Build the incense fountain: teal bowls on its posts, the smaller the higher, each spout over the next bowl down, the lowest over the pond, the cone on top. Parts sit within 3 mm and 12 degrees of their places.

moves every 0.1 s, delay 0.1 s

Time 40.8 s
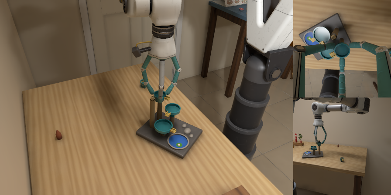C537 R510613406499600501504499600042t500473699i524514700m476514699e486537489

R502484500t500499500i502501500m498501500
R501473502t500499501i502501500
R500466506500501500500t500498501m499501500
R496469518500503500500
R493478533500506500500
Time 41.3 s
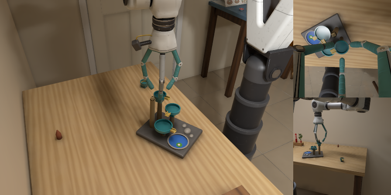C537 R510604408499600501505499600048t500470700i526515700m474515699e485532491

R489493549500511500500
R486505560500516500500
R485515566500519500500
R485521567500521500500e532505578
R486526567500522500500e538506578
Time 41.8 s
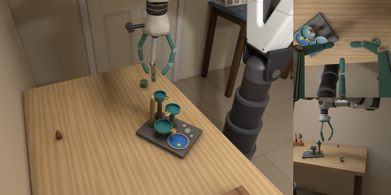C537 R506605427499600501521500598048t500470700i526515700m474515699e493533516

R486528565500522500500e542505574
R486532563500522500500e545505569
R487536561500521500500
R488539554500518500500
R491541545500515500500
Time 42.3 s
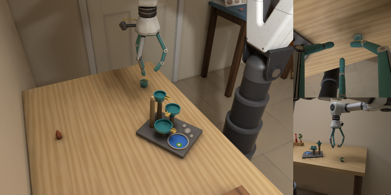C537 R500618454500600500550500586048t500470700i526515700m474515699e509535541

R494537531
R497531518
R499520508
hold
hold
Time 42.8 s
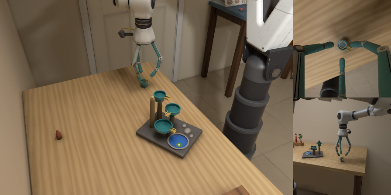C537 R498630462500600500557500582048t500470700i526515700m474515699e515538546

R501500500
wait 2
R501499499500501500500
Rt500501500i499499500m501499500
R501504499
R501509499
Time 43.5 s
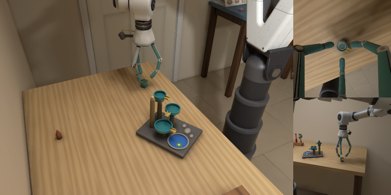C537 R498630462500600500558500582047t500470700i526515700m474515699e515538546

R501514499
R501516499t500502500i498499500m502499500
R501514498500501500500t500505499i494497499m505497499
R501511499t500502500i498499500m502499500
R501507499t500505500i496498500m504498500
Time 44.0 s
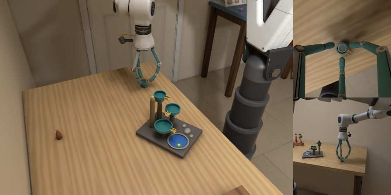C537 R498636462500600500558500581038t500474699i522513699m478513699e515540546

R501504499i497498500
Rt500504500i496498500m504498500
Rt500505499i494497499m506497499
R501497499t500510497i487492496m513492496
R501493499t500515495i481489493m519488493
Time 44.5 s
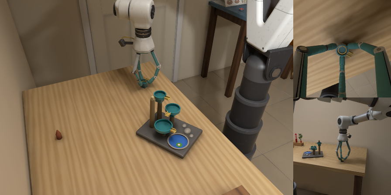C537 R498637462500600500559500581030t500479699i519511699m481511699e515540545

R501486499t500512496i484491494m517490494
R502478499t500510497i486492495m515491495
R502473499t500509497i487492495m513491495
R502471500t500509498i488493496
R501478500m513492495
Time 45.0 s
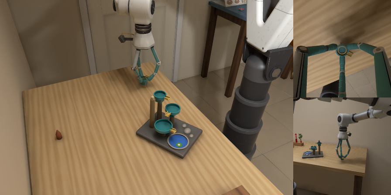C537 R498630462500600500559500581029t500480699i517510699m481511699e515538546

R501486500t500510497i487492495m515491495
hold
Ri487493495m513492495
hold
Rt500511497i486493495m515491495
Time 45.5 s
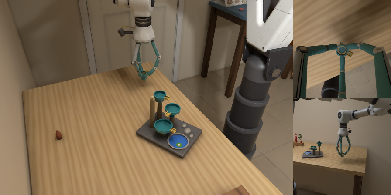C537 R498627462500600500559500581029t500479699i518510699m482511699e515537547

R501498498t500512497i485492495m516490494
R502492495i484491495m517490494e498495498
R502484488i485491495
R504474474t500511497m516490494
R506465458
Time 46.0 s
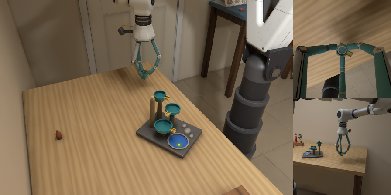C537 R498623459500600500559500581028t500480699i517510699m482511699e513536545

R508461444t500510497i486492495m515490495
R509460437501501500500
R510460433e458492439
R510461431500502500500
R510462430
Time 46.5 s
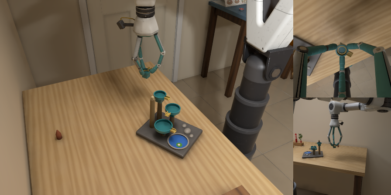C537 R500609436500600500559500580028t500479699i517510699m482511699e497534524

R510464429500502500500
R511467428
R511470428
R511479431499501500500
R509490439
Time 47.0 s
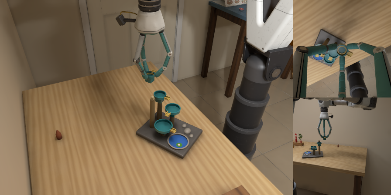C537 R503597409500600501561499579028t500479699i517510699m482511699e486530495

R507503455
R505512471
R503513485
hold
hold
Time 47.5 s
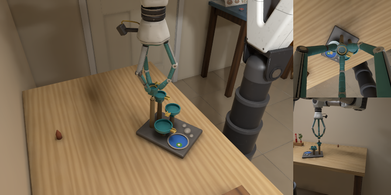C537 R504600397500600500561500579028t500479699i517510699m482511699e484532483

R502500499
hold
hold
R501501500
R501503500e500498503
R501505500
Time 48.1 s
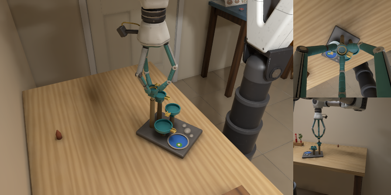C537 R504600397500600500561500579028t500479699i517510699m482511699e484532483

R501505500
R501506499
R501507499
R501508499
R501507499
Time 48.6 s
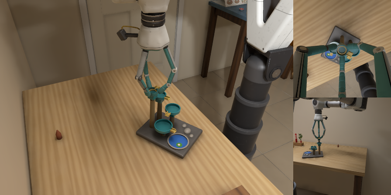C537 R504603397500600500561500579028t500479699i517510699m482511699e485533484

R501505499
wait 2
R502500500t500508498i489494496m512492496
Rt500503499i496498499m504497499
R502499500t500499500i501500500m499500500
Rt500499500i501501500m499501500
Rt500499500i501501500m499501500
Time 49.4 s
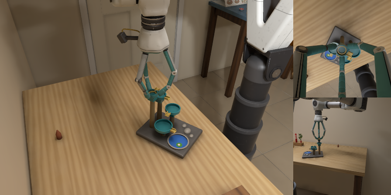C537 R504604397500600499561500579032t500477699i519511699m480511699e485533484

R501498499t500498500i502501500m498501500
R501492499t500498500i502501500m498501500
R501483499i502501500
R499468499501501501500t500499500i502501500m499501500
R495456498t500498500m499501500
